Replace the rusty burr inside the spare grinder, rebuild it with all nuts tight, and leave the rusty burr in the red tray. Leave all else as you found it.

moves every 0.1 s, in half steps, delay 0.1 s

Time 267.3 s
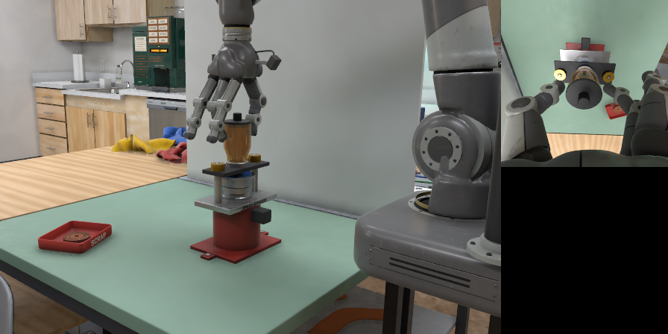C513 R494540516500600500436501423073t500451676i530610669m500547678r470610668e572441462

Ri500511491r500509492
Rr500505495
Ri500504496r500503497
Ri500502498r500503497
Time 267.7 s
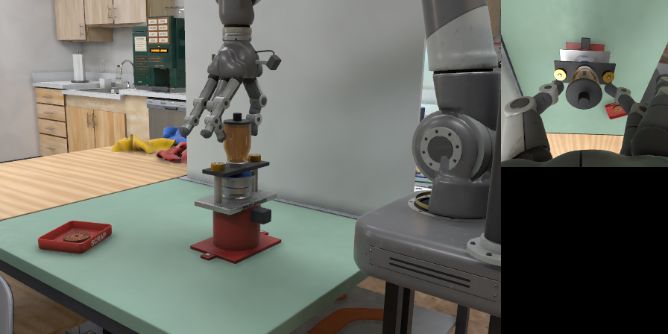C513 R494540516500600500436501423075t500450676i530623658m500548678r470619662e572441462

Rr500503497
R500496500t500496500m500504500r500503497
R500478500t500488500i500501500m500512500r500503497
R500456500m500512500r500503497
R502436499r500503497
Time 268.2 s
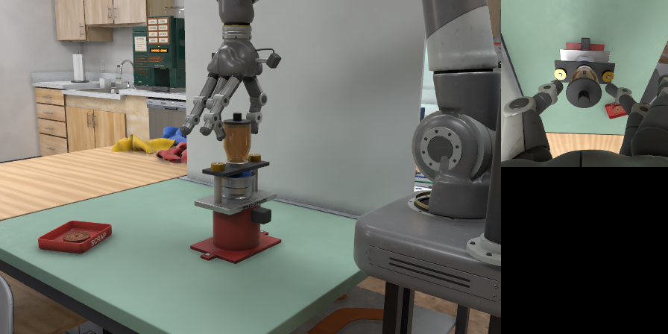C513 R494538516500600500436500423083t500446676i530625657m500552678r470617663e572441462

R500426500r500504496
R500422500
R500426500498500501500r500506495
R501440502
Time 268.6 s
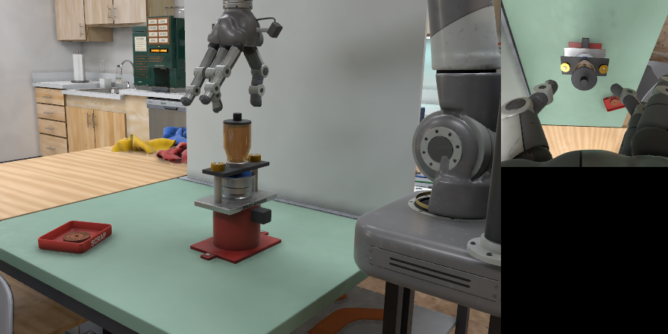C513 R494522515500600500436500423099t500438676i530625657m500560678r470615665e575440459

R501458502
R498478501r500505496
Rr500505496
Rr500505496
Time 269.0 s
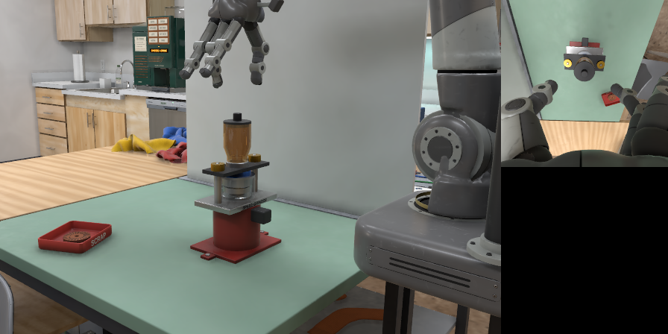C513 R494512516499600500436500423099t500438676i530625657m500560678r470618663e575440459

Rr500504496
Rr500503497
hold
hold
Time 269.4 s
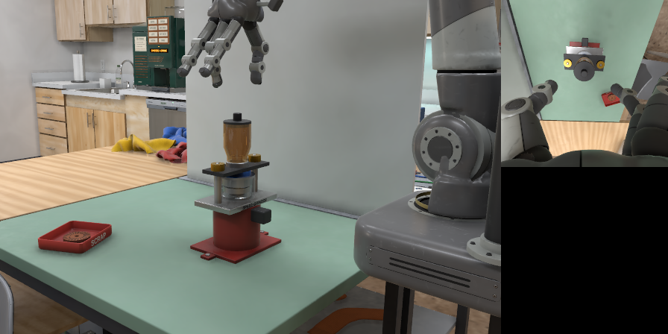C513 R494513516500600500436500423099t500438676i530625657m500560678r470623658e575440459

hold
hold
hold
hold
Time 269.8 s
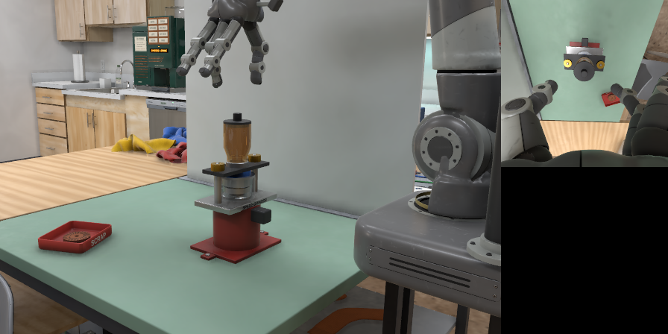C513 R494513516500600500436500423099t500438676i530625657m500560678r470624657e575440459

hold
hold
hold
hold
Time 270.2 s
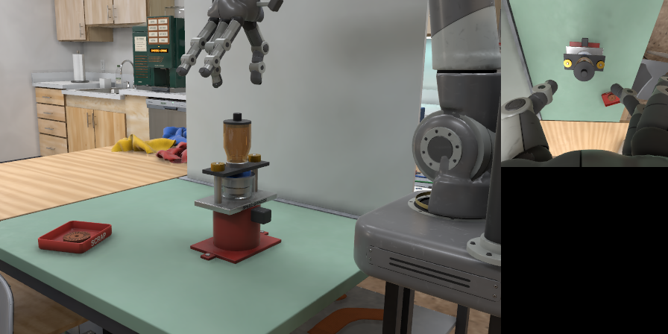C513 R494513516500600500436500423099t500438676i530625657m500560678r470624657e575440459

done
